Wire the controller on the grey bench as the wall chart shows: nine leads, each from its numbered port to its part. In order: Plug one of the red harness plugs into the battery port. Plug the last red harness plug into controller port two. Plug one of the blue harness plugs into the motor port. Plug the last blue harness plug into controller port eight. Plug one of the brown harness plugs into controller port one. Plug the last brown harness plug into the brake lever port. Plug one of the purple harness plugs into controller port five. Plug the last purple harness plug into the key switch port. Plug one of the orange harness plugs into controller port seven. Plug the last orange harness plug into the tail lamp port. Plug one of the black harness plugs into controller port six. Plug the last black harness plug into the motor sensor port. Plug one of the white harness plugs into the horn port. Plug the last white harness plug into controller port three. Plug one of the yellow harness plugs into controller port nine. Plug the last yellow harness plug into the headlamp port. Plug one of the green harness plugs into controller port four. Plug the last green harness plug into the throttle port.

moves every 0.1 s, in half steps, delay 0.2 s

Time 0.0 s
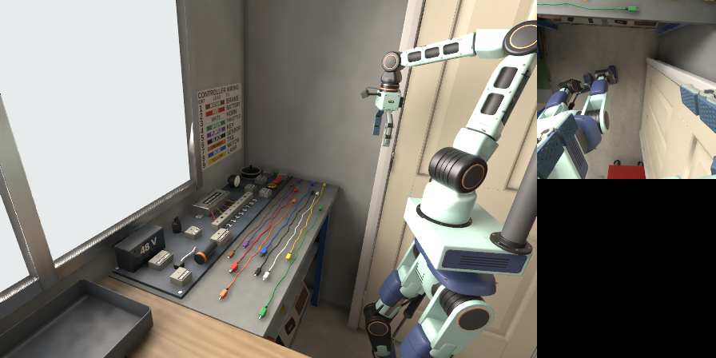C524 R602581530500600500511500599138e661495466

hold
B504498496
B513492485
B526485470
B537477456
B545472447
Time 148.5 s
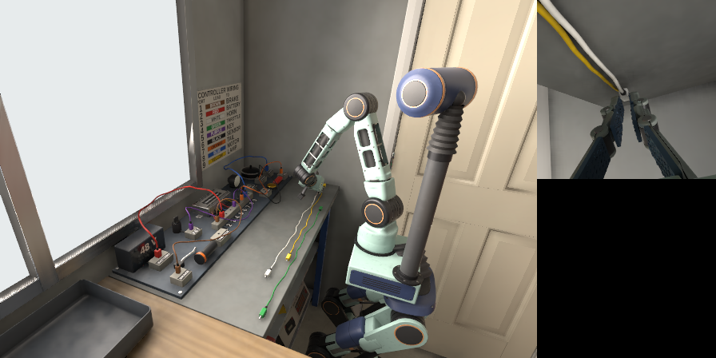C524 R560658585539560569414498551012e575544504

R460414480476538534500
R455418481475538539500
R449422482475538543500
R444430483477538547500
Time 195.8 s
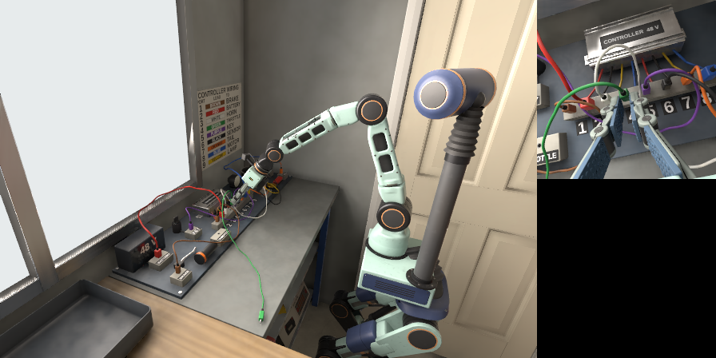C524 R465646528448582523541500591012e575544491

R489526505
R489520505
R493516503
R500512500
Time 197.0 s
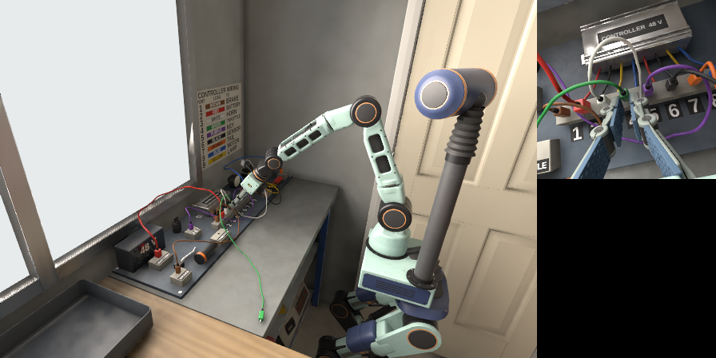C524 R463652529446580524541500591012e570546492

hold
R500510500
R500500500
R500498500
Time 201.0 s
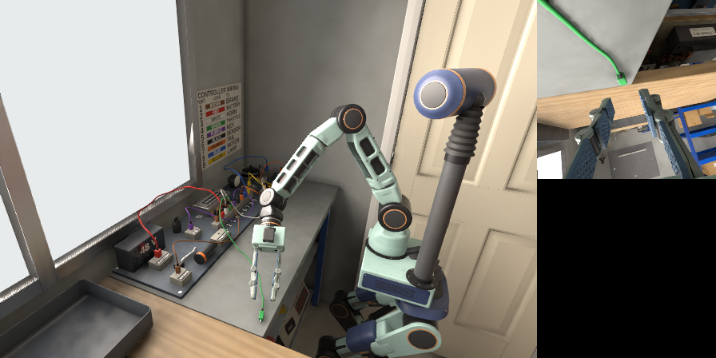C524 R493656411490557419599500488040e557553491

hold
R497508493500500500482
R493522478
R494530474
R497530483
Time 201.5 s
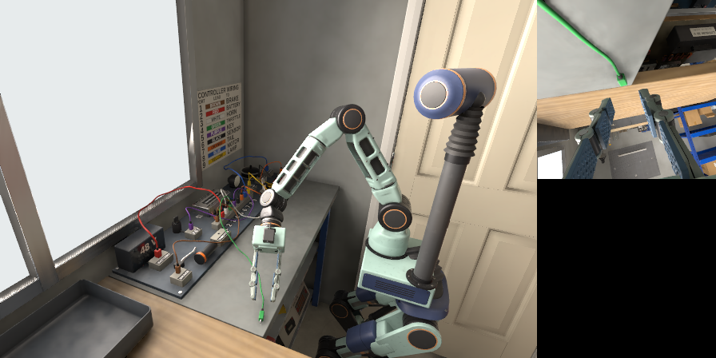C524 R492657410490557419599500488040e554554491

R499522494500500500500
R499516497
R500510500
hold
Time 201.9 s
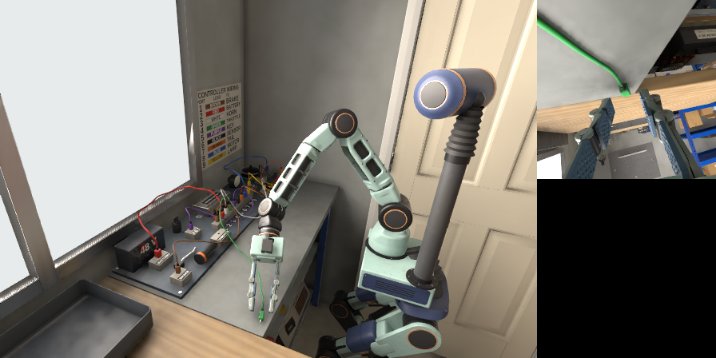C524 R491663407490557419599500488036e550558491

hold
R500500500500500500478
hold
hold
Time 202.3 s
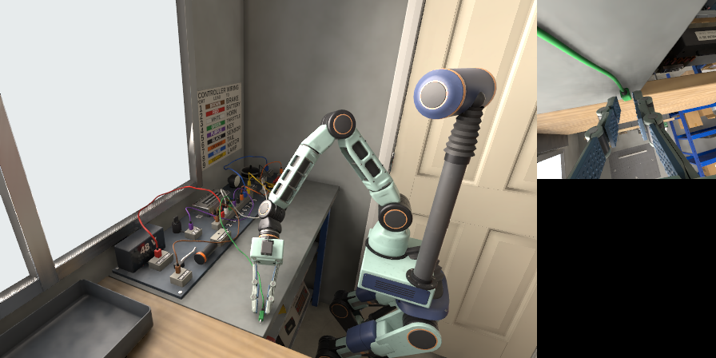C524 R491664407490557419599500488020e550558492

hold
hold
hold
hold
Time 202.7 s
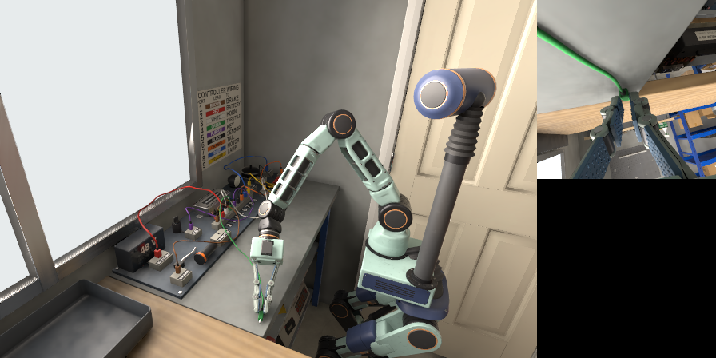C524 R491664407490557419599500488012e550558492

hold
R500482510503498499500
R501460520506494502500
R497436532515484503500
R492422543525476505500
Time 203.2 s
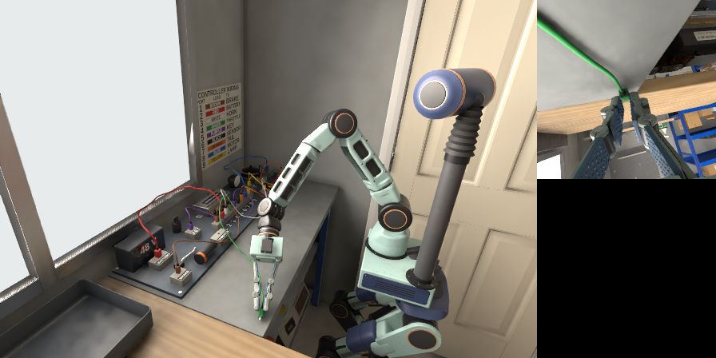C524 R491660409491559420599501490012e553555490

R487416554535470510500
R483414563540466513500
R480420571545466516500
R476430576546468518500
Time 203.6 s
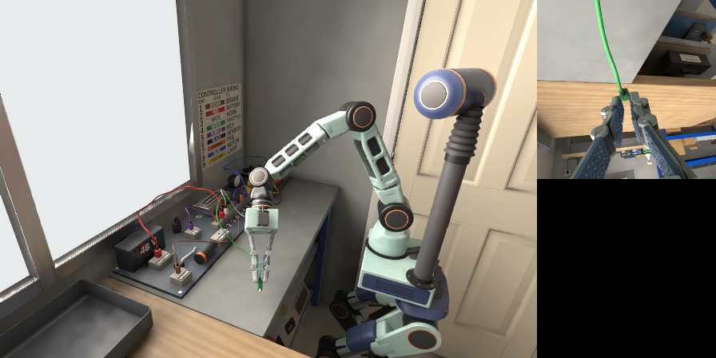C524 R489644418501573432599507508012e562549485

R474440579545468519500
R473448581546468522500
R472456583544468524500
R472464585546468525500
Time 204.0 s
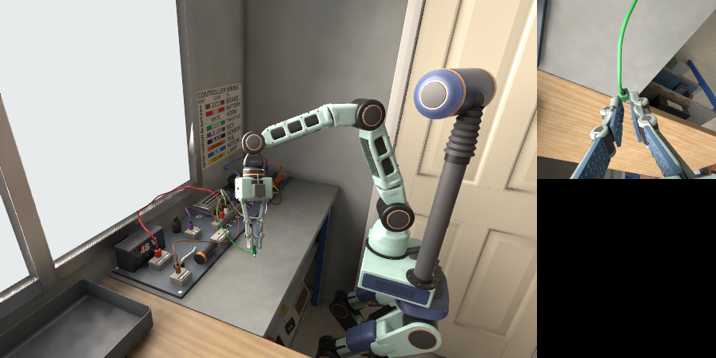C524 R484629435502592461593513535012e567546480

R472474585545468526500
R472478585544468528500
R471488587543468530500
R467500586541468529500
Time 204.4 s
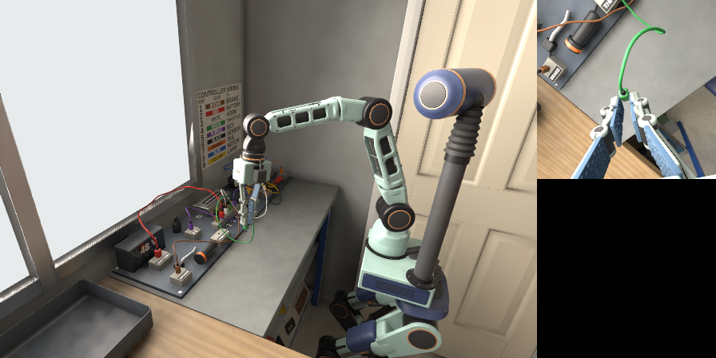C524 R478621454490599492579513560012e571544478

R463518584540466530500
R458538581537466531500
R456560567531468529500
R453576553524472524500
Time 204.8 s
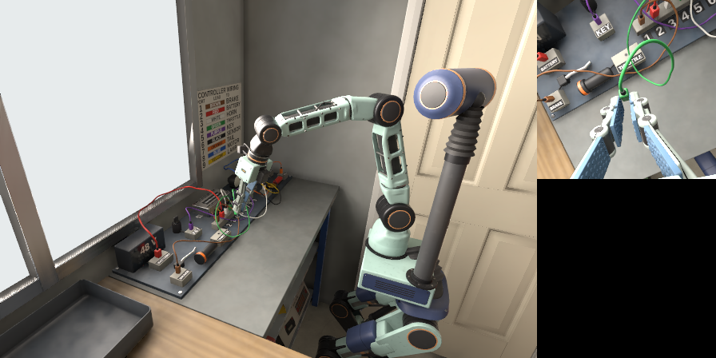C524 R471623472468593516559507580012e578542477

R457582534517480517500
R464580521512486511500
R473562511507490507500
R481542506
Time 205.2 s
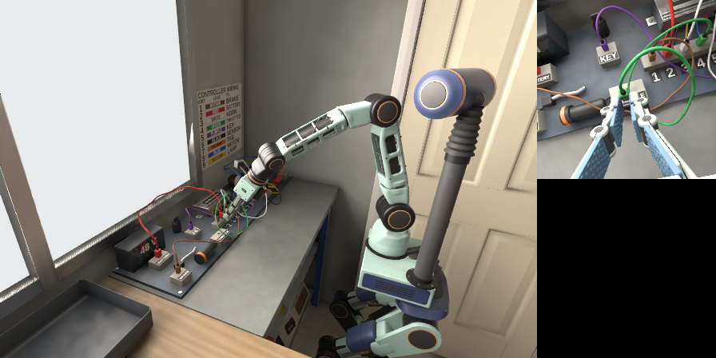C524 R461640483450583524542500591012e574543478

R492522502
hold
hold
hold
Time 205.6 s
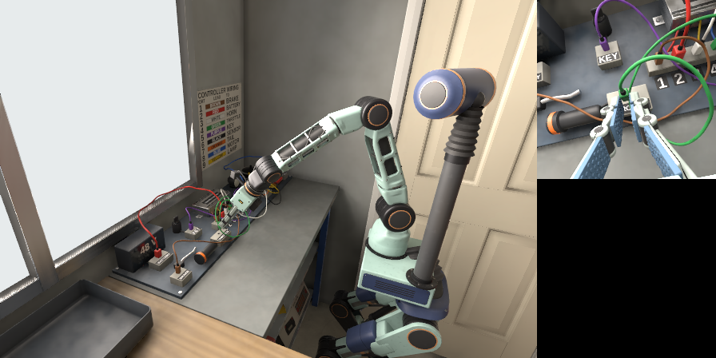C524 R459646484448582523540500592012e571544478

hold
hold
R487510501
R478518500501500503500
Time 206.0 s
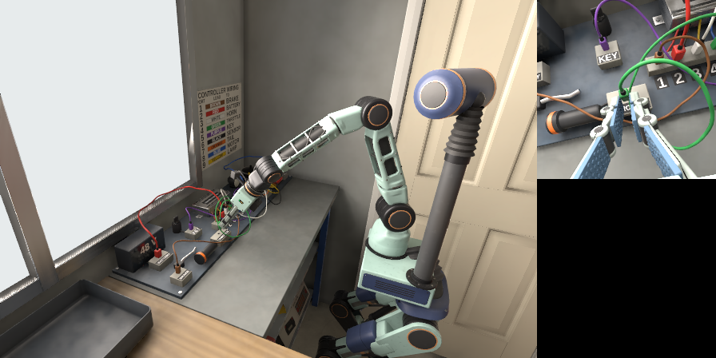C524 R459646484448582523540500591012e571544478

R483522500
R496516499
R502510501
R502504504
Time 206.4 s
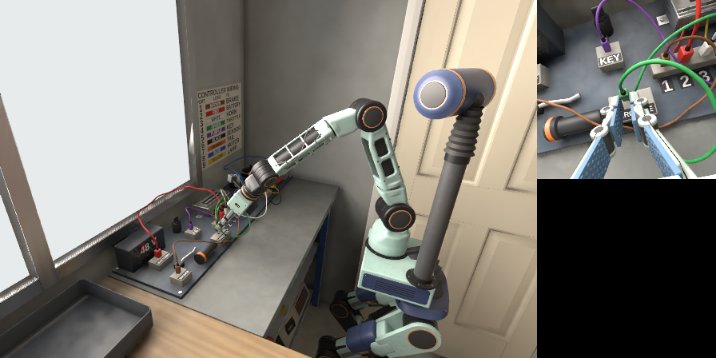C524 R456650484447582523540500591012e567546477

R506500509
R511498515
R510498517
R508500513
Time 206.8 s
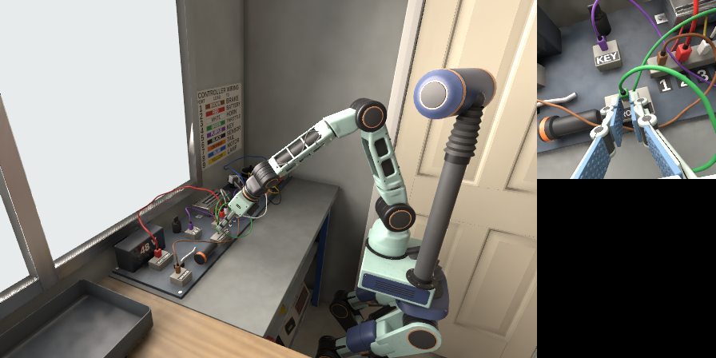C524 R457650486447582523540500592012e568546478

hold
R499500497
R492500487
R488500482
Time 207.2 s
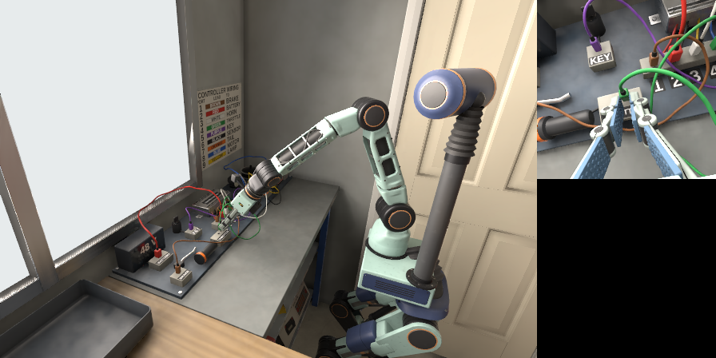C524 R458650488447582523540500591012e569545478

R492500487
hold
hold
hold
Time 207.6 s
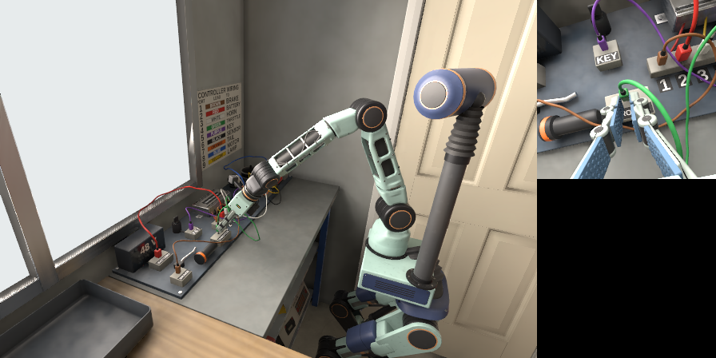C524 R456650485447582524540500591012e567546477

hold
hold
hold
hold
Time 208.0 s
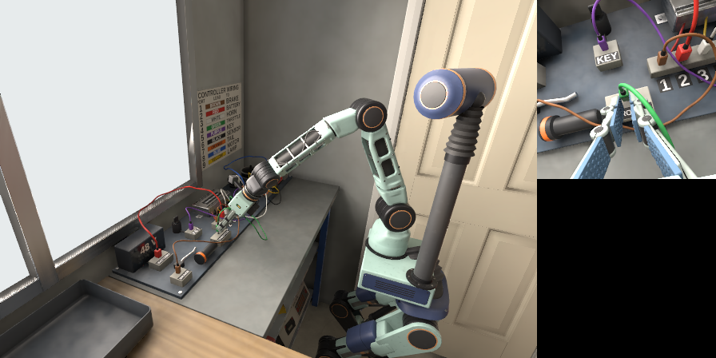C524 R456650485447582523540500592012e567546477

hold
R499504502
R499506502
R500510500
R500512500
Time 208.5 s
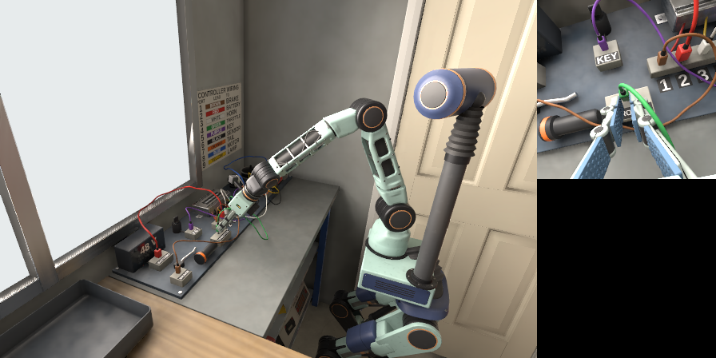C524 R456651485447582523540500592012e567546477

R500510500
hold
R500508500
hold
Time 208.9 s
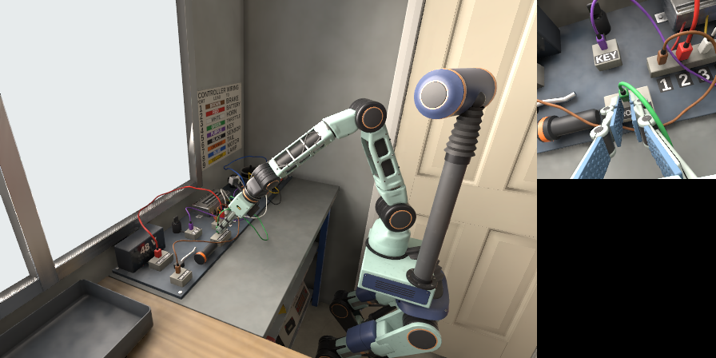C524 R456652485447581524540500591012e567546477

R500510500
R500514500
R501520498
R501524498
R500528500
R500528500
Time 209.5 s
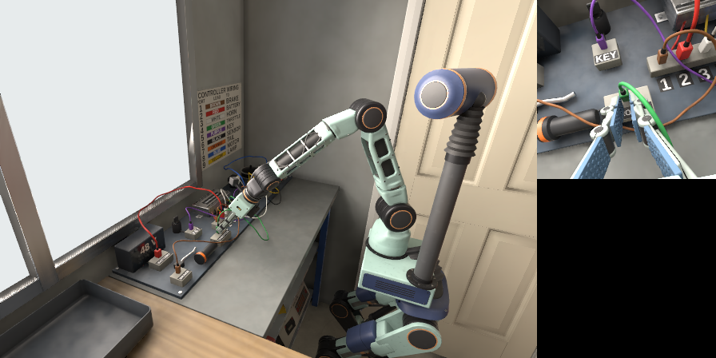C524 R456652485446581524540500591012e566546476

R500518500
R500508500
R500498500
hold
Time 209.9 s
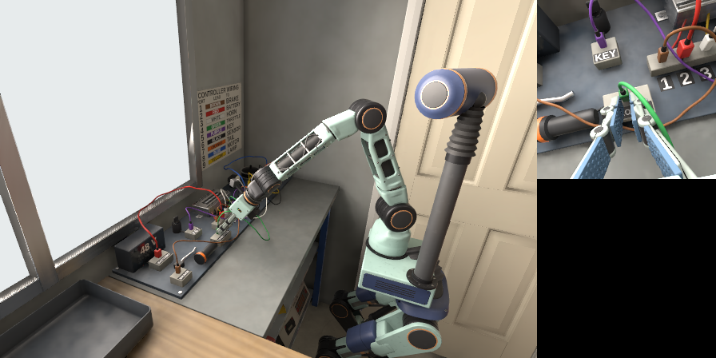C524 R456653485446580524540500591012e566546476

R501498498
hold
hold
R501498498500500500510
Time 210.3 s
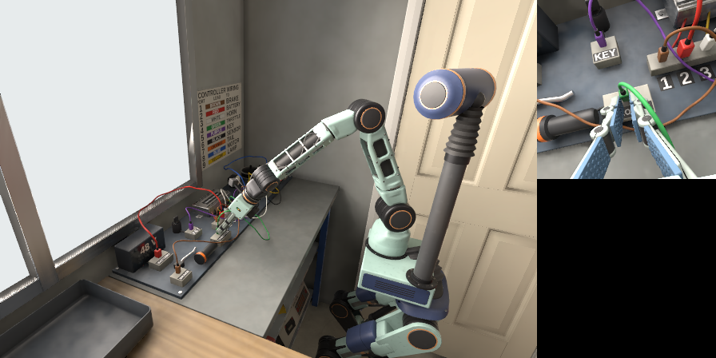C524 R456653485447582523540500591012e566547477

hold
hold
hold
R506488499
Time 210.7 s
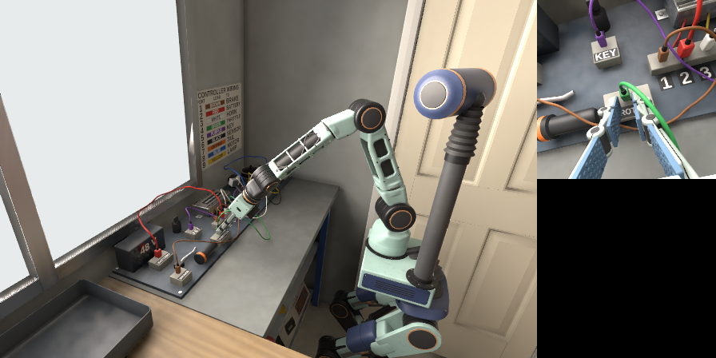C524 R457653485447582524540500591022e566546477

R516468494
R528440491499500497500
R541418487498500492500
R554406496494500484518
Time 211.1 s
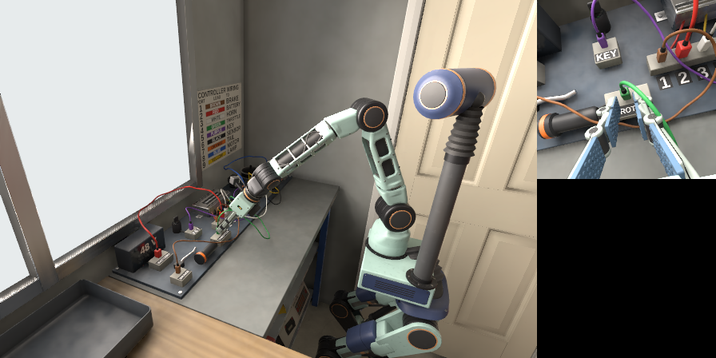C524 R459648484447582524540500591022e572544477

R568402511488500475500
R577412536485500465500
R583430560483500461500
R583454580483500461500
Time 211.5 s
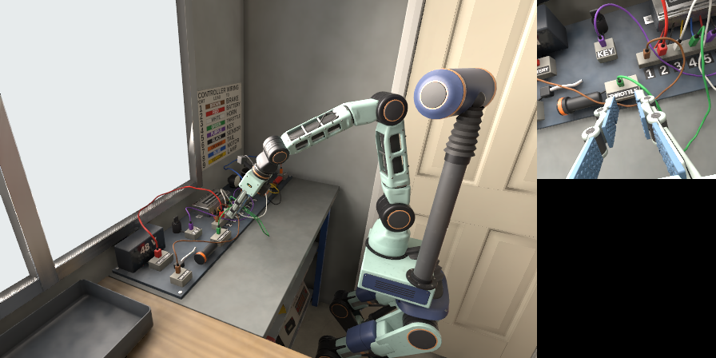C524 R469630484456588520541499591033e583540478

R581474593485500465500
R578486601489500470500
R578494605491502474500
R576500604492502480500
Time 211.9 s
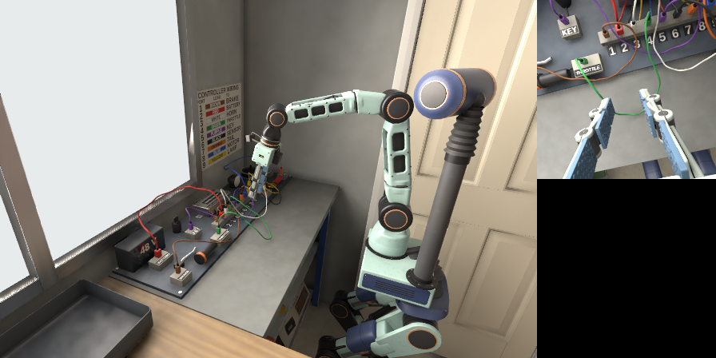C524 R487619500480598509540500591040e588539481

R578502608496500485500
R579502604497500491500
R580502602
R582502603502500501500
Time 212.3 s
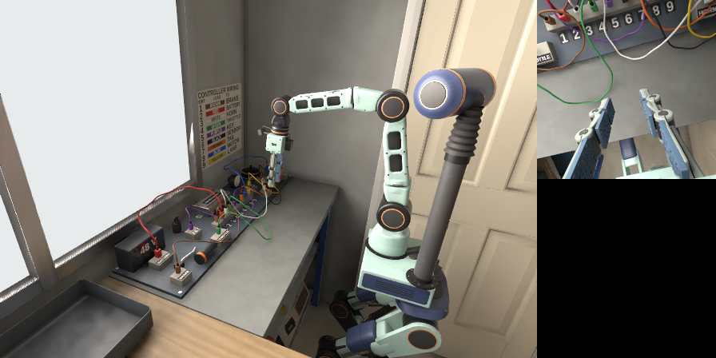C524 R504618522494600503541500591040e589540485

R581502600505500506500
R584502597506500512500
R585500598507500517500
R584500590509500518500
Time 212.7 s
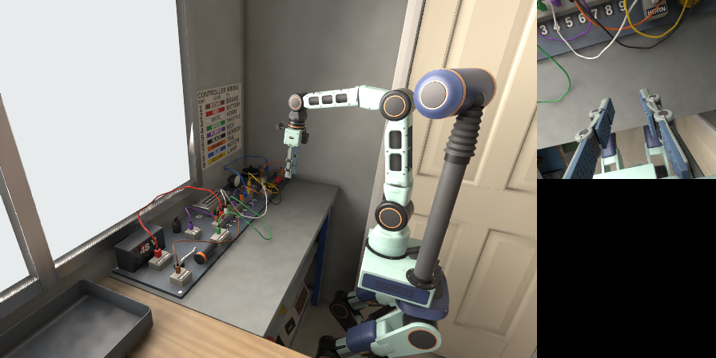C524 R525619547492600504541500591040e596539485

R579498579511500520500
R568496560510500517500
R554494538506500512500
R532494517503500507500
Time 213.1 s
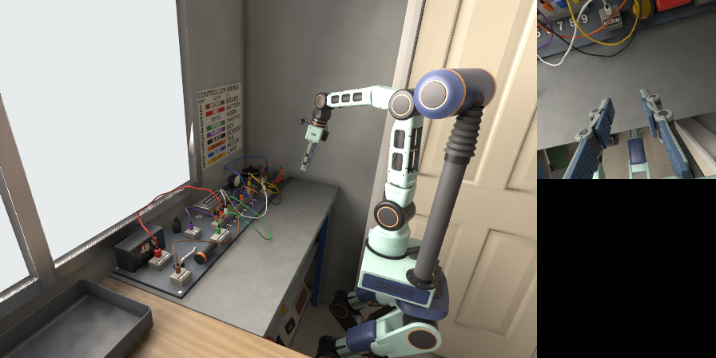C524 R543619565478597510540500591040e602538482

R513498506
hold
R500500500501500498500
hold
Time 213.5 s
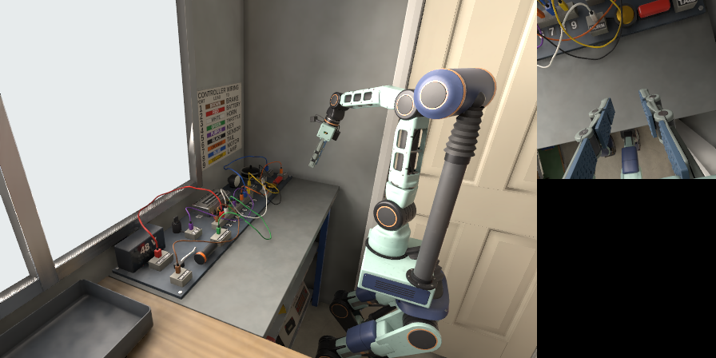C524 R549618569473596511540501592040e604538481

hold
hold
hold
hold
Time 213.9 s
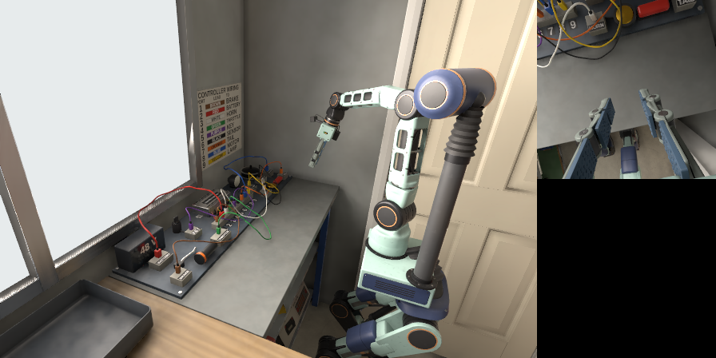C524 R549618569473596512540500592040e604538481

hold
hold
hold
hold
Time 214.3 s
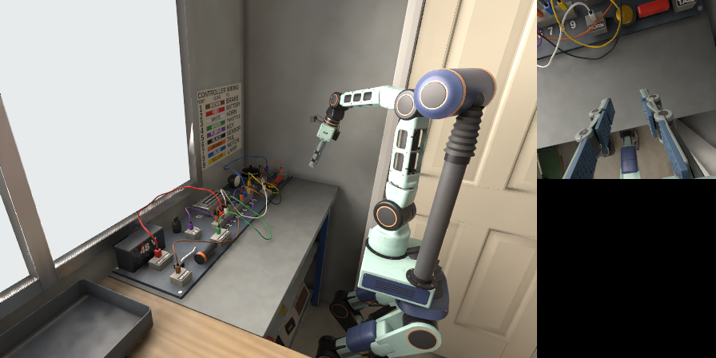C524 R549618569473596512540500592040e604538481

hold
hold
hold
hold
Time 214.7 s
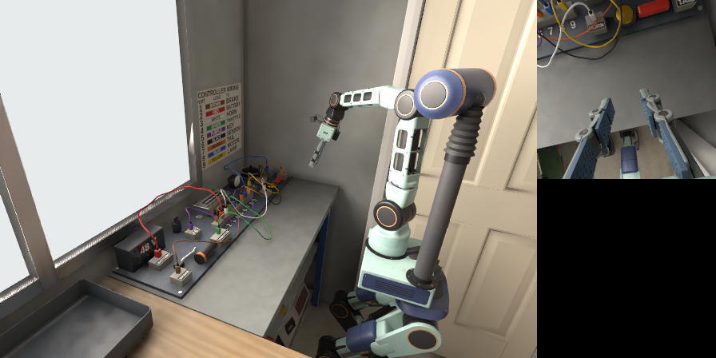C524 R549618569473596512540500592040e604538481

done
